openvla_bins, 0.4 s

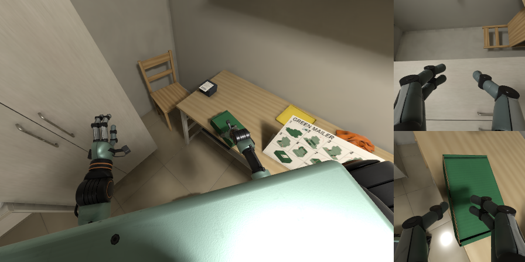R 198 -1 870, -5 -12 99, 89 -46 -1, 39, tips 0 -29 145, 12 28 146, -12 26 146. L -327 -28 495, -17 -86 49, -11 51 86, 50, tips 0 34 146, 12 -33 146, -12 -33 146. Base. Camera 858, 0 -52 -85

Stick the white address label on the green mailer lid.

128 128 126 128 128 128 80 128 128 128 128 128 128 128 128 128 128 128 128 128 128 128 102 128 128 128 128 128 128 128 128 128 128 128 128
